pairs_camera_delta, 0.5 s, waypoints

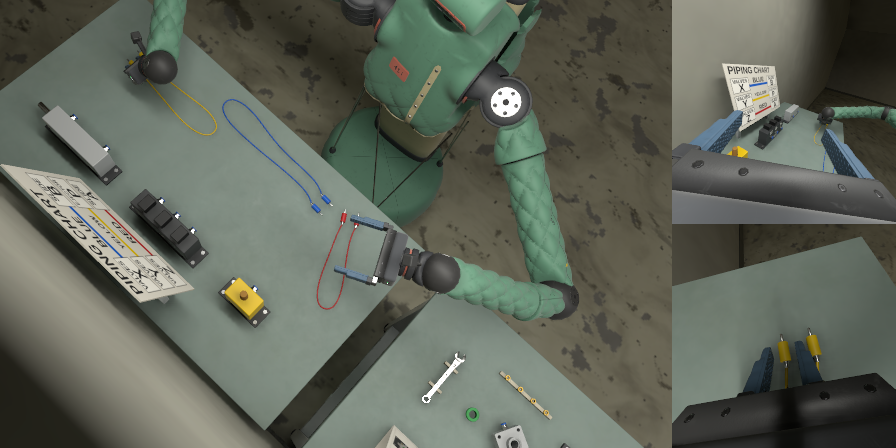R -591 -469 1759, -59 -25 77, 66 -70 28, 31. L 26 44 1303, -95 -30 5, 30 -90 33, 110. Camera 1634, 11 -28 -95

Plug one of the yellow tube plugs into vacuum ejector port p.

R: position x=+2 y=+0 z=-6 grip=-31 | L: position x=+0 y=+0 z=+0
